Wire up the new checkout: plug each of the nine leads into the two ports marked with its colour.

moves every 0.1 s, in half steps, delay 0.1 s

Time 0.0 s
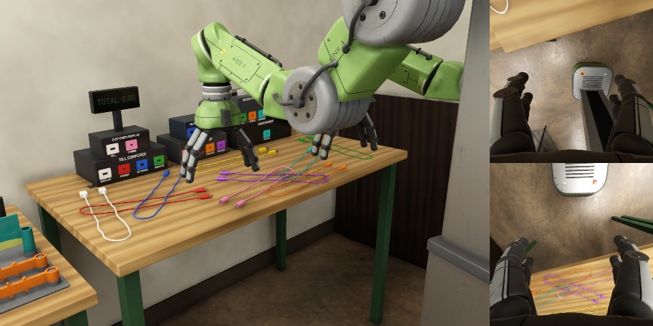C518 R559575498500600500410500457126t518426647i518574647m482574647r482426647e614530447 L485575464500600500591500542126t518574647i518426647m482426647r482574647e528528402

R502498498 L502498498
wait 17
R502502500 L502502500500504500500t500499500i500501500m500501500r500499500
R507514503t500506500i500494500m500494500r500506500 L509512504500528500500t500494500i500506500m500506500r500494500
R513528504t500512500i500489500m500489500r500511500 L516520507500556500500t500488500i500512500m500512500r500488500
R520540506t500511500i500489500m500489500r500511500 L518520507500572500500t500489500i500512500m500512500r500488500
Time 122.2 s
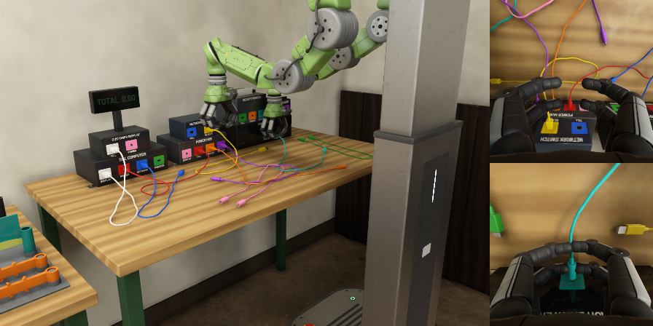C518 R528615677501600500426500433000t517496628i518505629m482511628r482490628e586529632 L476585602500600500425500434026t518521631i518479631m482479631r482521631e533537551

hold
hold
R497496505
R493496507
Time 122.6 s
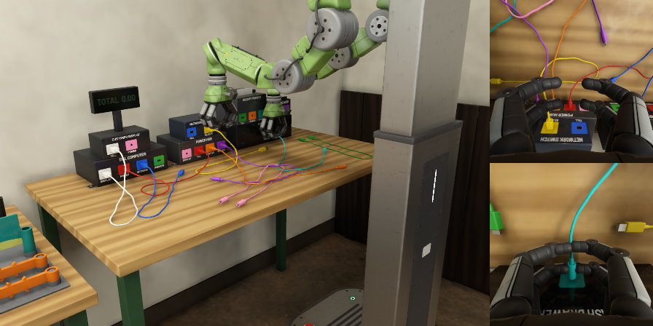C518 R528615678500600500426500433000t517496628i518505629m482511628r482490628e585529632 L476585602500600500425500434026t518521631i518479631m482479631r482521631e533537551

R490494510
R488494513
R487492515
R487492517
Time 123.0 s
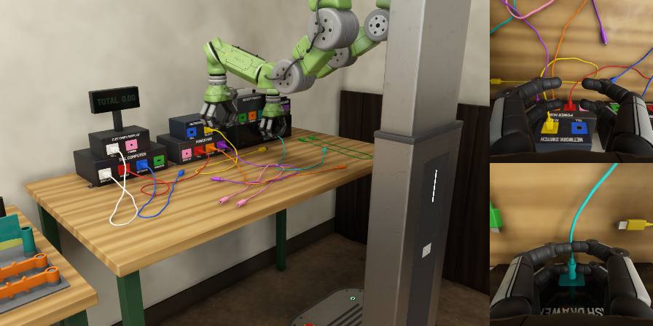C518 R527615679501600500426500433000t517496628i518505629m482511628r482490628e584527634 L476585602500600500425500434026t518521631i518479631m482479631r482521631e533536551

R487492515m500464466
R487490515
hold
hold
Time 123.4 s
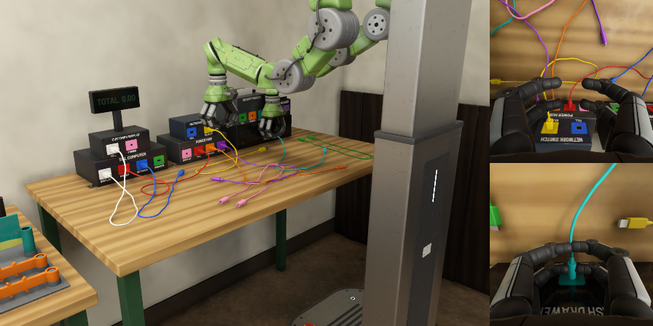C518 R526615679501600500426500433000t517496628i518505629m482511628r482490628e582527635 L476585601500600500425500434026t518521631i518479631m482479631r482521631e533536551

R493494507
R498496502
R500496500
hold
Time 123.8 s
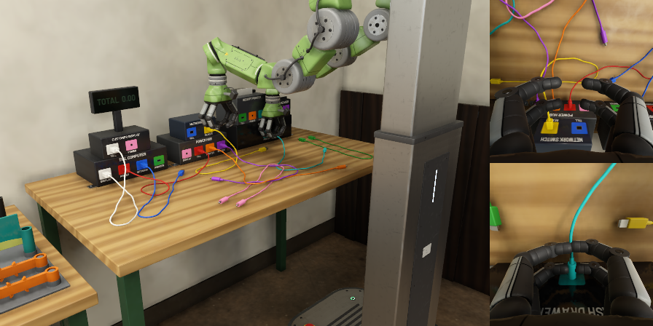C518 R526615679500600500426500433000t517496628i518505629m482511628r482490628e583527634 L476585602500600500425500434026t518521631i518479631m482479631r482521631e533536551

hold
hold
Rt501520481i500468468m500466471r500532472 L493498483
Rt501508492i500483486m500480487r500519488 L479500465
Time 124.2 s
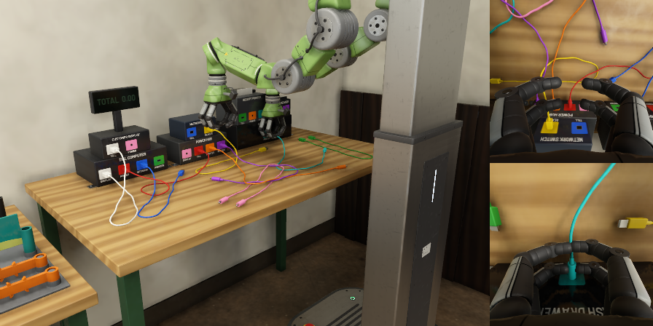C518 R526615679500600500426500433000t517496628i518505629m482511628r482490628e584528633 L476585602500600500425500434026t518521631i518479631m482479631r482521631e533537551

Rt501491500i500506498m500501499r500499500 L465500448
Rt501484503i500515502m500509503r500491503 L457500435
R498498502t501483504i500518502m500510502r500489503 L453500426
R500496500t501488502i500516502m500510502r500490502 L451500426
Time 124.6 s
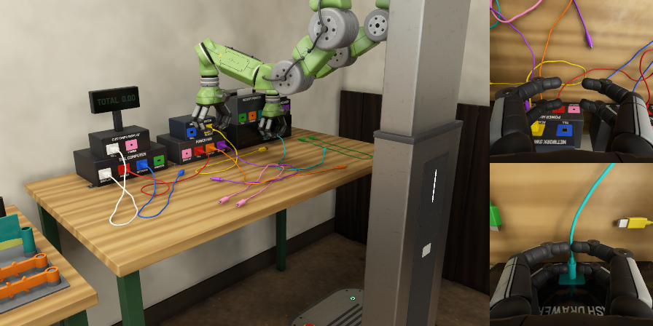C518 R526615679500600500426500433005t518489628i518509628m482514629r482487629e584528633 L469585592500600501425500434026t518521631i518479631m482479631r482521631e532537549

R509480486t500497500i500506501m500504501r500496501 L456498431498500500500
R518466468t500501499i500500501m500501500 L464498440
R533472438t500502500i500497500m500498500r500502500 L472498453
R542484412i500499500m500499500r500501500 L481498465
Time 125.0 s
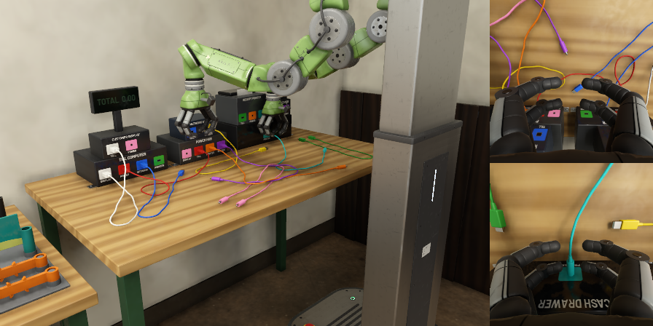C518 R527611676500600500426500433028t518478631i518522631m482522631r482479631e587529630 L459586577501600500425501434026t518521631i518479631m482479631r482521631e529537546

R524494395500502500500 L492496481
R494500397r500499500 L499498494
R459504414
R436508435
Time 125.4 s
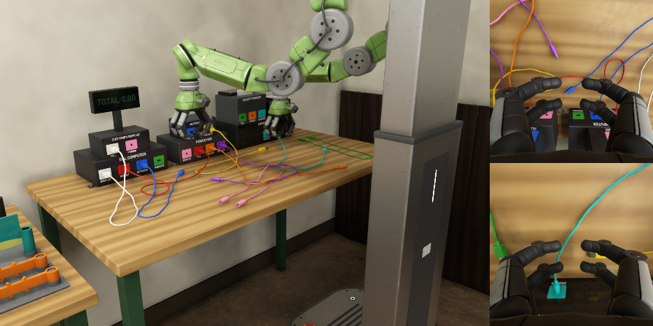C518 R531609656500600501425500434026t519479631i518521631m482521631r482480631e597533618 L457585572500600500425500434026t518521631i518479631m482479631r482521631e528537546

R435510460
R453510481
R476504493
hold
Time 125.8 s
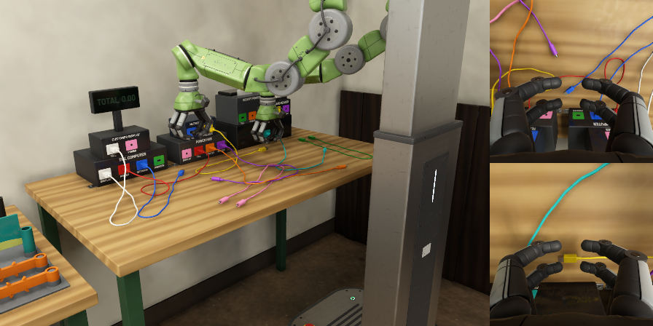C518 R519611647501600501425501434026t519480631i518521631m482521631r482479631e588531617 L456586573500600500425500434026t518521631i518479631m482479631r482521631e527537546

hold
L504496499
hold
hold
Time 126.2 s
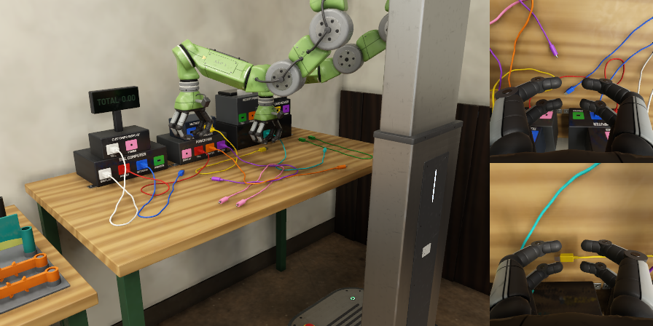C518 R518611647500600500425500434026t519480631i518521631m482521631r482479631e587531617 L457586572500600500425500434026t518521631i518479631m482479631r482521631e528537546

R500500502 L500500502
R502500502 L500498502
hold
hold
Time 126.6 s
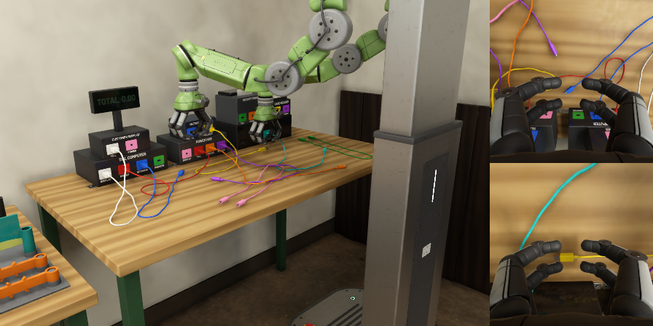C518 R518611647500600500425500434026t519480631i518521631m482521631r482479631e587531618 L456586573500600500425500434026t518521631i518479631m482479631r482521631e527537546

hold
R493508514t500505500i500495500m500495500r500505500
R483518528
R478532535i500495500m500495500r500505500
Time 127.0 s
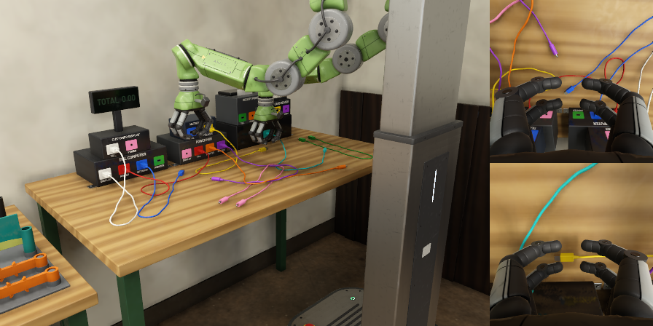C518 R517612648500600500425500434024t519480631i518521631m482520631r482479631e586531618 L456585573500600500425500434026t518521631i518479631m482479631r482521631e527537546

R482540530t500503500i500496500m500496500r500504500
R491540516t500505496i500489494m500489494r500511494
R501532504t500499500i500498500m500499500r500502500
R511516494t500502498i500494497m500494497r500507497
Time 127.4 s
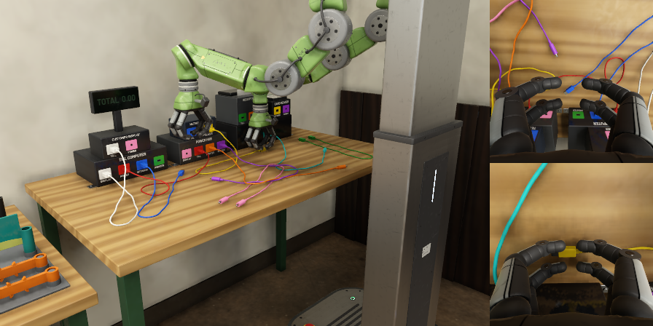C518 R513620654500600500425500434011t519486630i518514630m482513630r482486630e578528623 L456586573500600500425500434026t518521631i518479631m482479631r482521631e527537546

R515502485t500499502i500504503m500504503r500496503
R518498480
R520496480500502500500i500504502m500504502r500496502
R514482487500512500500
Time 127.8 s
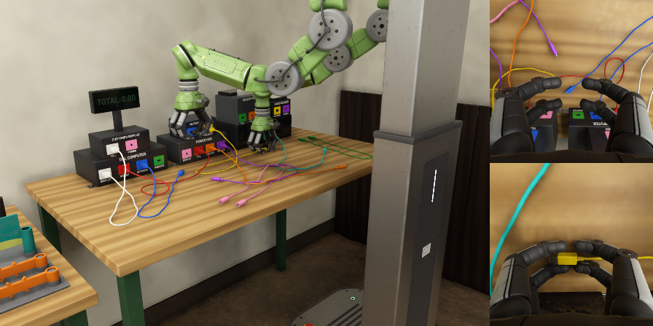C518 R515622651500600500425500434010t519487630i518512630m482512630r482488630e581530622 L456585573500600500425500434026t518521631i518479631m482479631r482521631e527537546

R507466493500528500500t500498500i500502500m500503500r500497500
R504464497500550500500t500493500i500507500m500508500r500493500
R505474497500570500500m500507500r500493500e507500496 Le498498500
R504482497500578500500
